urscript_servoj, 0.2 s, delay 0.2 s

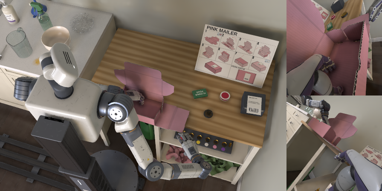R joints -31 25 44 57 119 -93 -122, 185 -487 746, 49 40 -77, 61 48 63, 96, tips 16 -12 123, 21 102 126, 5 106 125, -12 107 122, -28 104 102. L joints 39 5 -89 100 14 -66 44, 337 -175 817, 0 0 -100, -62 79 0, 53, tips 15 -12 124, 21 -81 125, 4 -80 125, -13 -81 121, -27 -83 109. Torso joints 770. Base. Camera -503 -559 2399, 49 19 -85, 26 -96 -7
servoj([-0.5405, 0.4430, 0.7765, 0.9998, 2.0707, -1.6207, -2.1280]) # right
rq_move(0) # right
set_thumb([0.016, -0.012, 0.123]) # right
set_index([0.021, 0.102, 0.126]) # right
set_middle([0.005, 0.106, 0.125]) # right
set_ring([-0.012, 0.107, 0.122]) # right
set_little([-0.028, 0.104, 0.102]) # right
servoj([0.6748, 0.0948, -1.5514, 1.7385, 0.2444, -1.1490, 0.7743]) # left
rq_move(114) # left
set_thumb([0.015, -0.012, 0.124]) # left
set_index([0.021, -0.081, 0.125]) # left
set_middle([0.004, -0.080, 0.125]) # left
set_ring([-0.013, -0.081, 0.121]) # left
set_little([-0.027, -0.083, 0.109]) # left
set_torso([0.770])
set_base([0.000, 0.000, 0.0000])

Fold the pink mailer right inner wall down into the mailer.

servoj([-0.5729, 0.4988, 0.7604, 1.0694, 2.1044, -1.6535, -2.0679]) # right
set_thumb([0.016, -0.013, 0.123]) # right
set_index([0.021, 0.106, 0.124]) # right
set_middle([0.003, 0.107, 0.125]) # right
set_ring([-0.013, 0.107, 0.122]) # right
servoj([0.6643, 0.0987, -1.5601, 1.7164, 0.2352, -1.1298, 0.7761]) # left
rq_move(119) # left
set_thumb([0.017, -0.015, 0.125]) # left
set_index([0.021, -0.079, 0.125]) # left
set_middle([0.003, -0.084, 0.127]) # left
set_little([-0.028, -0.083, 0.109]) # left
set_torso([0.769])
set_base([0.000, 0.000, 0.0001])
